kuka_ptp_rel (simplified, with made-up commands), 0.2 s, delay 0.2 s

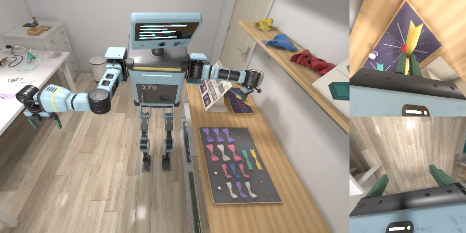R joints 108 -2 85 98 91 95 84, 376 -580 227, 0 0 -100, 0 100 0, 110. L joints 122 66 105 88 -97 -65 58, -75 725 96, 0 -1 -100, 49 -87 1, 11. Torso joints 459. Base. Camera 1056 5 969, -72 10 -69, 6 100 8

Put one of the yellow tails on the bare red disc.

R: PTP_REL {A1 0.01, A2 0.00, A3 -0.01, A4 0.05, A5 0.00, A6 0.01, A7 -0.06}
L: PTP_REL {A1 -0.06, A2 0.37, A3 0.60, A4 -0.36, A5 -0.14, A6 0.48, A7 0.32}
L: GRIP(0.4)
